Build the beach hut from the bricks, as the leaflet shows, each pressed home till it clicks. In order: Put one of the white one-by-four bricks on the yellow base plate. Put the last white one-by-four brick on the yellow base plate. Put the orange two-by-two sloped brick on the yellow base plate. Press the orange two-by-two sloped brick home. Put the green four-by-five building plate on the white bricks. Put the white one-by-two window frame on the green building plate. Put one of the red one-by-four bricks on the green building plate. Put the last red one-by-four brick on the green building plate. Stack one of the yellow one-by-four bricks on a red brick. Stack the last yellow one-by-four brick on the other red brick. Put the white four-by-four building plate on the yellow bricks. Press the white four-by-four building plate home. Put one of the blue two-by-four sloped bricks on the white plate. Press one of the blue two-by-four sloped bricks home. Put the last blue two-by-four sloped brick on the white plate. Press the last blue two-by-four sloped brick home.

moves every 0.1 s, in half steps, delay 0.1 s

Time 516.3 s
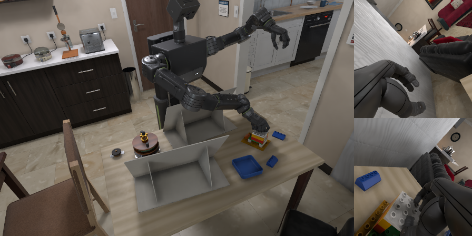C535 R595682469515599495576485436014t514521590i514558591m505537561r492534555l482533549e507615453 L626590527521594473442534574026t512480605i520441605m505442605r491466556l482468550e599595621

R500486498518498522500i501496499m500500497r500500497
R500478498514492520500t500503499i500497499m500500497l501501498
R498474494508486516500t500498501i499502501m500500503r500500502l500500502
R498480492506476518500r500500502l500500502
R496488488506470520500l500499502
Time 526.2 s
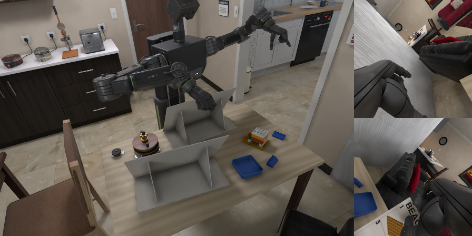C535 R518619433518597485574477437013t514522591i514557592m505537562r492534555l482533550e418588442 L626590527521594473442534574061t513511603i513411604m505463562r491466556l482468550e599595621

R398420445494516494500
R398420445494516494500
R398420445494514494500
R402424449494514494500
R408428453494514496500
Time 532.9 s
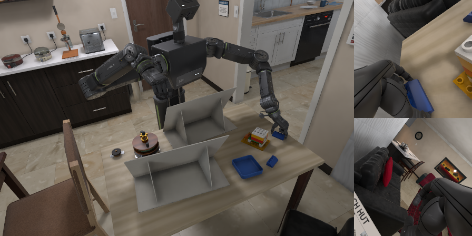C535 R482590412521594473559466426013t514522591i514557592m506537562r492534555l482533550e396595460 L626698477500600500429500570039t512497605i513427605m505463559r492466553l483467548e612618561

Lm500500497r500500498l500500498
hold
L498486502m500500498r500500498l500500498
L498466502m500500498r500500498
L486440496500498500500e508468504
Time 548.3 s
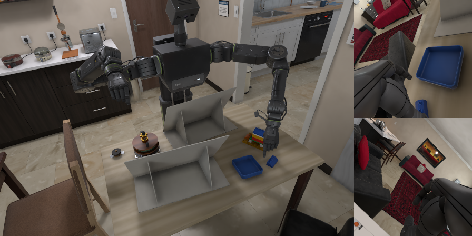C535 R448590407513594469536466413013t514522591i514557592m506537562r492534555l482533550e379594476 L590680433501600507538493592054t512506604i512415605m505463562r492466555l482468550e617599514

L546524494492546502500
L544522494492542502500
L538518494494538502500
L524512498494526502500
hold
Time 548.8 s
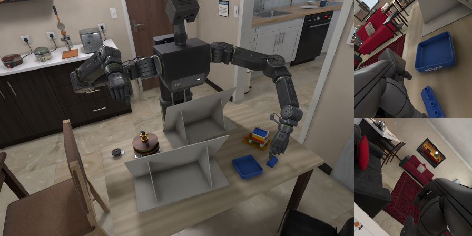C535 R448590407513594469536466413013t514522591i514557592m505537562r492534555l482533550e379594476 L600685431500600501566499575054t512506604i512415605m505463562r492466555l482468550e616611514

hold
hold
hold
hold
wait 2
L498498500
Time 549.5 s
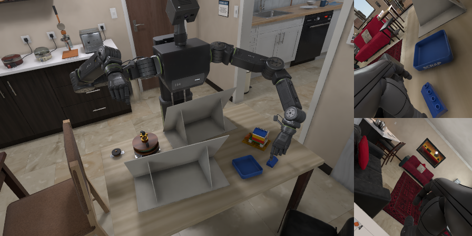C535 R448590407513594469536466413013t514522591i514557592m505537562r492534555l482533550e379594476 L602686431500600500570500571054t512506604i512415605m505463562r492466555l482468550e615613514

hold
hold
hold
L498512502
L498528502
L498546502500502500500
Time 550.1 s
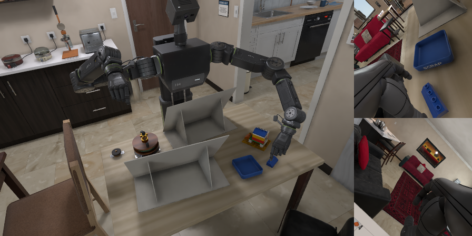C535 R448590407513594469536466413013t514522591i514557592m506537562r492534555l482533550e379594476 L601687431500600500570500571054t512506604i512415605m505463562r492466555l482468550e615614513

L498554502e482528480
L498550502e484526482
L498540502
L498522502
L500510502
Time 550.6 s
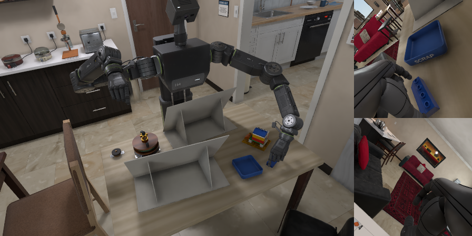C535 R448590407513594469536466413013t514522591i514557592m506537562r492534555l482533550e379595476 L601697431500600500571500571054t512506604i512415605m505463562r492466555l482468550e612620510

hold
Lt500496500i500504500
Lt500494500i500507500
Lt500494500
Lt500494500i500506500
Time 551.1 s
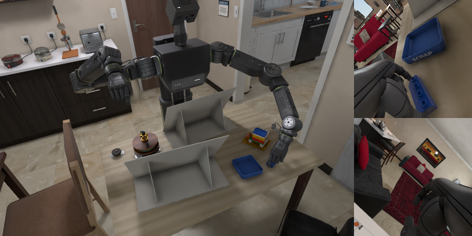C535 R448590407513594469536466413013t514522591i514557592m506537562r492534555l482533550e379595476 L601698431500600500571500571047t512502604i512421605m505463562r492466555l482468550e612620510

Lt500494500i500507500
Lt500494500i500507500
hold
Lt501486500i501513500m500500499r500500498l500499499
Lt502476499i502522499m500500497l501500498
Lt501473498i502526498r500500497
Lt501473497i502526497m500500497l501499498
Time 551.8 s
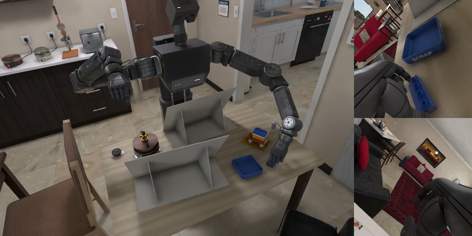C535 R448590407513594469536466413013t514522591i514557592m506537562r492534555l482533550e379595476 L601698431500600500571500571039t512497604i513426605m505463561r492466554l482467549e612620510

Li502527496m500500497r500500498l501500498
Lr500500498
Lt502474497m500500497r500500498l500500498
hold
Lm500500498r500500498l500500498
L500494502m500500498r500500498l500500498
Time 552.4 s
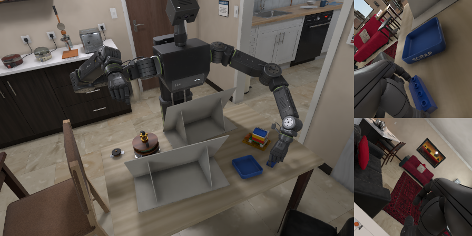C535 R448590407513594469536466413013t514522591i514557592m505537562r492534555l482533550e379595476 L601698431500600500571500571039t512496605i512426605m505463555r492466550l482467545e612620510

L500476504
L500456506500496500500
L500442514500484500500m500499499r500499499l500499499
L500436522500472500500
L500440530500462500500
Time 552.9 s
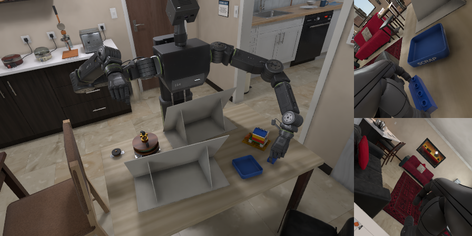C535 R448590407513594469536466413013t514522591i514557592m506537562r492534555l482533550e379595476 L601691432500600500567500574039t512496605i512426605m505462553r492466548l482466543e614616513

L498446534500456500500e528434544
L498452534500454502500r500499499l500499500
L498452534500454502500
L496454536502456502500
L496452536502456502500e514456546
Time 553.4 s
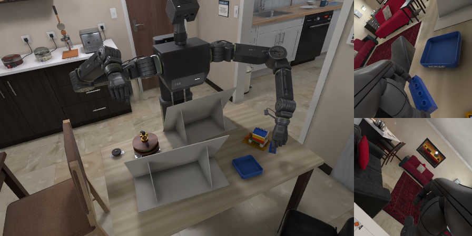C535 R448590407513594469536466413013t514522591i514557592m506537562r492534555l482533550e379594477 L601680439500600500540500592039t513496605i512426605m505462553r492465547l482465543e621602523

L496452536502454502500e514474548
L498454536500454502500e510486550
L498454534500454500500
L498458534500454500500
L498464536500454500500
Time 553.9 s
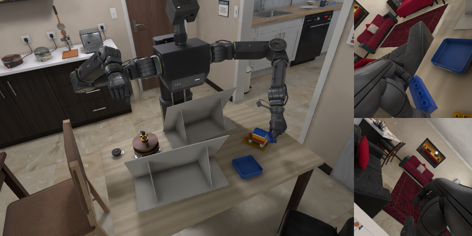C535 R448590407513594469536466413013t514522591i514557592m506537562r492534555l482533550e379594476 L601669447500600500504500600039t513496605i512426605m505462553r492465547l482465543e624595535

L498470538500454500500
L498478542500454502500
L498486544500454502500
L498494546500454500500
L498500548500454500500
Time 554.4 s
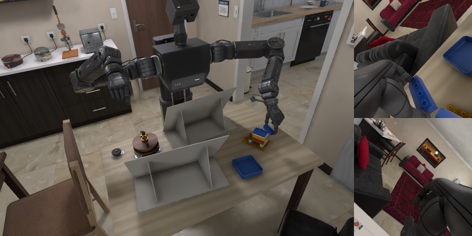C535 R448590407513594469536466413013t514522591i514557592m506537562r492534555l482533550e379594476 L600665455499600500469500595039t513496605i512426605m505462553r492465547l482465543e624597543

L498506550500454500500
L498512552500454500500
L498516552500456500500
L498520552502456500500
L498524552502456500500e500508500
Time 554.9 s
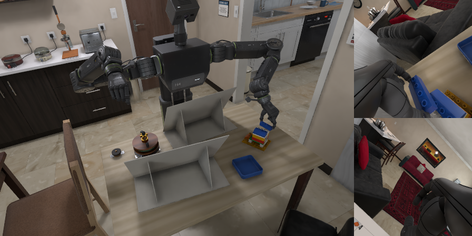C535 R448590407513594469536466413013t514522591i514557592m506537562r492534555l482533550e379594476 L600667465499600499442500581039t513496605i512426605m505462553r492465547l482465543e624599547

L496528550502458500500e500508494
L496536538500470500500e500508490
L498540522500482500500
L500532510
Lt500473497r499499500
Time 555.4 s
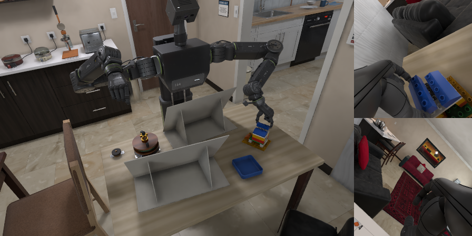C535 R448590407513594469536466413013t514521591i514557592m505537562r492534555l482533550e379595476 L600674473499600499424500565039t513497605i512427605m505462553r492465547l482465543e624601546

hold
hold
hold
L494504496500502502500
L492510492
L492512492498502502500
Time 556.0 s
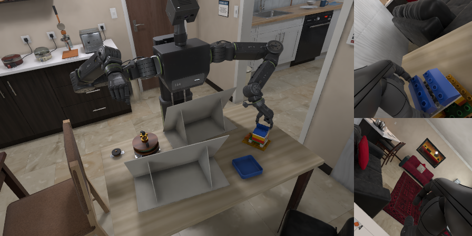C535 R448590407513594469536466413013t514522591i514557592m505537562r492534555l482533550e379595476 L600675473499600499424500565039t511496604i512426605m505462553r491464547l482465543e624601545

L496510496
L498508500
L500510502
L500512502t503473497
L500514502
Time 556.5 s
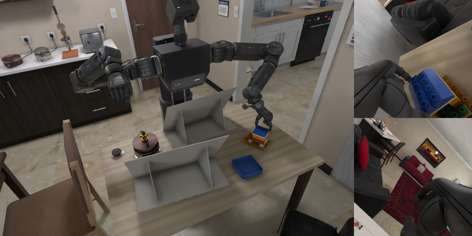C535 R448590407513594469536466413013t514521591i514557592m505537562r492534555l482533550e379595476 L599678472498600498425500566039t511497604i512427605m505462553r491464547l482465543e624602543

L500516502
L500518502
hold
hold
L500508502
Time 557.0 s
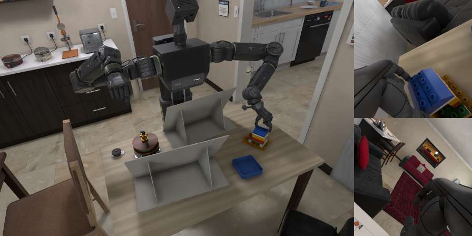C535 R448590407513594469536466413013t514522591i514557592m505537562r492534555l482533550e379595476 L599679471498600498425500566039t511497604i512427605m505462553r491464547l482465543e624603543

L500502502
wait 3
Lt502480499i502520499
L500502502t501493500i501507500
Lt500501500i500499500
Lt500501500i500499500
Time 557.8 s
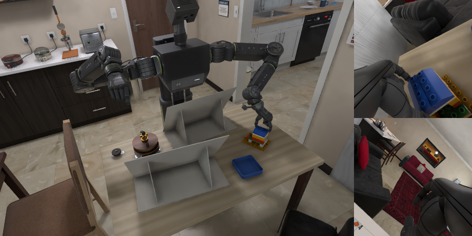C535 R448590407513594469536466413013t514522591i514557592m506537562r492534555l482533550e379595476 L599679471498600498425500566041t511498604i512425605m505462553r491464547l482465543e624603543

Lt500502500i500498500
Lt500502500i500498500
Lt500505500i500494500m500500501r500501501l500500501
Lt501508500i501490500m500501504r500500503l500500502
Lt501506500m500502506r500502505l500501503
Li501496500m500501506r500501503l501502505
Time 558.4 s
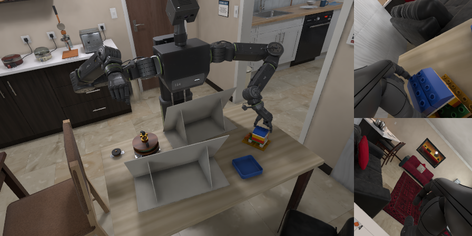C535 R448590407513594469536466413013t514522591i514557592m506537562r492534555l482533550e379595476 L599679472498600498425500566054t512506604i512416605m505463555r491464549l481465544e624603543

Lm500500505r501502504
L500498502i500501500m500500504l500500502
Lr500501503l500500501
Ll500500501
L500494502l501501502
L500476502r500499501l500500501
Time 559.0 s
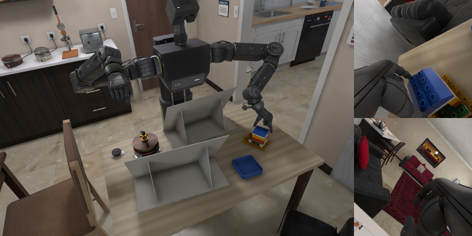C535 R448590407513594469536466413013t514522591i514557592m506537562r492534555l482533550e379595476 L599679472498600498425500566055t512507604i513415605m505464562r492467555l482467549e624603543

L500458504502502502500l500500501
L494452510508510506500
L490458516516518512500
L484470522522526516500
L484478524524530518500
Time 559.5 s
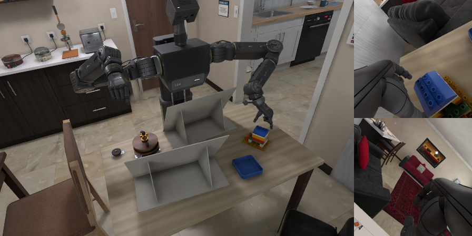C535 R448590407513594469536466413013t514522591i514557592m506537562r492534555l482533550e379595476 L598672473495600503428495569055t512507604i513415605m505464562r492466556l482467550e624600547

L482484526526532518500
L482486526526532518500
L482490522522530518500
L484496518520526516500
L490498512
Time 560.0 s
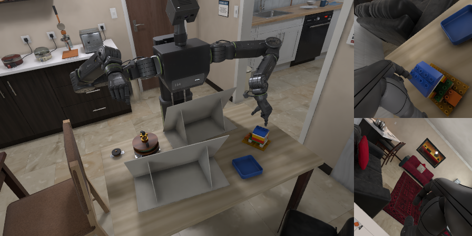C535 R448590407513594469536466413013t514522591i514557592m506537562r492534555l482533550e379595476 L594668479486596523447473580055t512507604i513415605m505464562r492466556l482467550e624598551

L496500508
L500500504502502502500
hold
hold
hold
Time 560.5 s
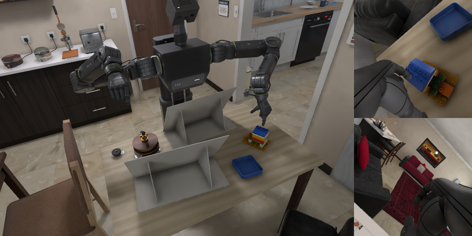C535 R448590407513594469536466413013t514522591i514557592m505537562r492534555l482533550e379595476 L593668480483594530455466582055t512507604i513415605m505464562r492466556l482467550e624598551

L500504502
L500508502
L500514502
L500518502
L500524502
L500530502e502500488
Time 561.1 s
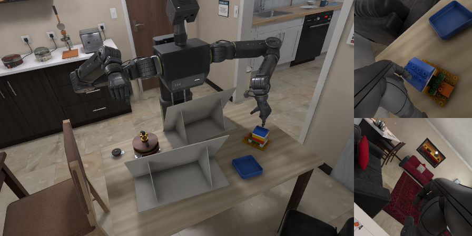C535 R448590407513594469536466413013t514522591i514557592m506537562r492534555l482533550e379595476 L593671480483594530455466582055t512507604i513415605m505464562r492466556l482467550e624598551

L498532504
L500536504
L502534506i501498500
L502528506i502497500
L504508508i503496499
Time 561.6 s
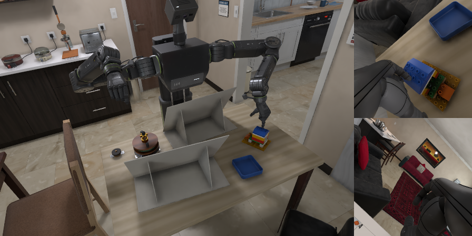C535 R447590408513594468536466413013t514522591i514557592m506537562r492534555l482533550e379594476 L593672480485595526454470584054t512507604i510417605m505464562r492466556l482467550e624598550

L504484506i504495499
L504460504
L500442502
L496450504i499499500
L496472504i499501500
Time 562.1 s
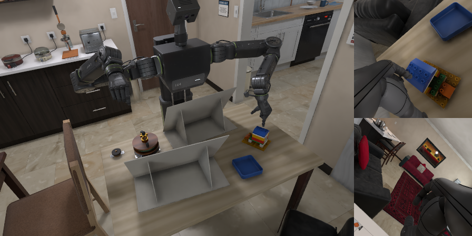C535 R449590406512594469536466413013t514522591i514557592m506537562r492534555l482533550e379595476 L594668480483594529455466583056t512507604i514414605m505464562r492466556l482467550e624597552

L498490502
hold
hold
hold
hold
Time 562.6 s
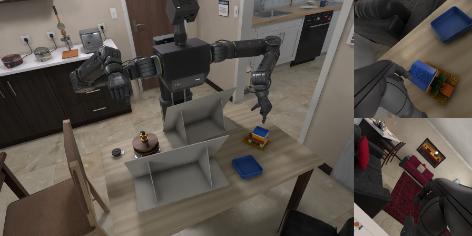C535 R448590407513594469536466413013t514522591i514557592m505537562r492534555l482533550e379594476 L593664480483594530455466582055t512507604i513415605m505464562r492466556l482467550e624596552

L494484506
L488466510
L478440514
L470422518
L466414520
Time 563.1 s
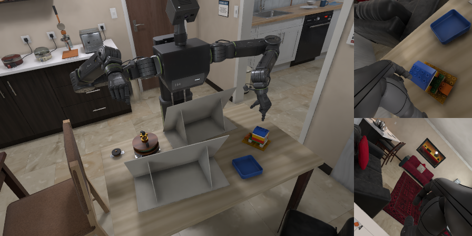C535 R448590407513594469536466413013t514522591i514557592m506537562r492534555l482533550e379594476 L591659481483594530455466582055t512507604i513415605m505464562r492466556l482467550e624595554

L466416522
L472432518e498472504
L480450514e498466502
L490470508e498468500
Le498484498
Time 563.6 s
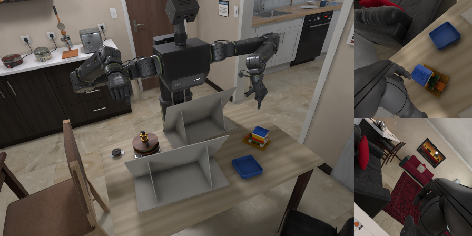C535 R448590407513594469536466413013t514522591i514557592m506537562r492534555l482533550e379594476 L585643485483594529455466582055t512507604i513415605m505464562r492466556l482467550e623591556

hold
hold
hold
hold
hold
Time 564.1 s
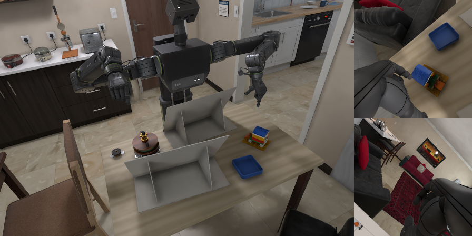C535 R448590407513594469536466413013t514522591i514557592m506537562r492534555l482533550e379595476 L585642485483594530455466582055t512507604i513415605m505464562r492466556l482467550e623589556

hold
hold
hold
hold
hold
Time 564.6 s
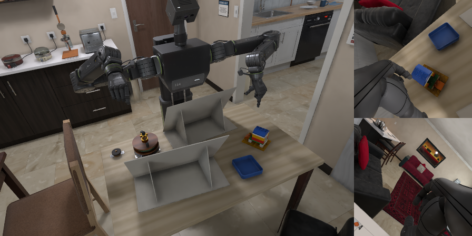C535 R448590407513594469536466413013t514522591i514557592m506537562r492534555l482533550e379595476 L585642485483594530455466582055t512507604i513415605m505464562r492466556l482467550e623589556

done
